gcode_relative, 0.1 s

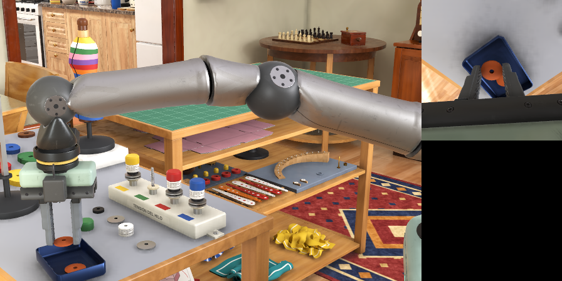R 682 322 47, 0 0 -100, -94 -34 0, 31. Base. Camera 207 1084 465, 27 -92 -29, -96 -28 0

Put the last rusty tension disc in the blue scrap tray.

G91 G1 X0.4 Y-0.8 Z-9.1 A0.0 B0.0 C0.0 S1.4
